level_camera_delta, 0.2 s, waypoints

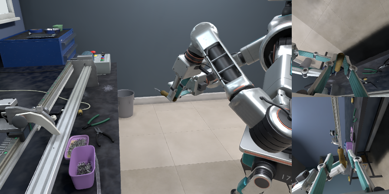R 105 357 908, -79 0 -61, -8 99 10, 46. L 104 348 835, -30 89 35, -77 0 -64, 21. Camera 468, -1 39 92, 100 2 0

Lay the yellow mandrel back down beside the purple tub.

R530500523501499501500 L443509421496509502479
